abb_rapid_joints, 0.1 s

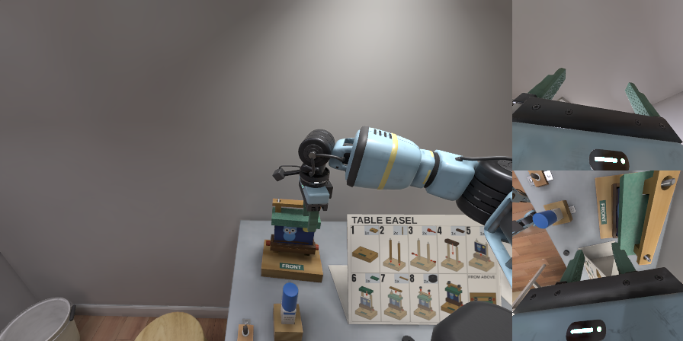R joints 108 58 -92 98 -88 94 -26, 474 -354 271, 1 -4 -100, 91 -40 2, 51. L joints 105 31 -19 85 53 -78 50, 579 284 776, 93 -37 -4, 26 70 -66, 110. Torso joints 501. Base. Camera 118 -37 655, 81 -36 -46, -41 -91 0
T_ROB_R: MoveAbsJ [107.8,58.2,-92.4,98.2,-88.4,93.7,-26.3], vmax, fine, tool0;
T_ROB_R: g_MoveTo 50.6;
T_ROB_L: MoveAbsJ [105.3,31.0,-18.6,85.0,53.4,-77.6,50.2], vmax, fine, tool0;
T_ROB_L: g_MoveTo 110.0;
Set_torso [501.1];
Set_base [0.0,0.0,0.0];

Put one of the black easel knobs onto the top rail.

T_ROB_R: MoveAbsJ [103.7,65.2,-93.5,110.8,-91.3,89.7,-24.1], vmax, fine, tool0;
T_ROB_L: MoveAbsJ [105.3,31.0,-18.6,85.0,53.3,-77.6,50.2], vmax, fine, tool0;
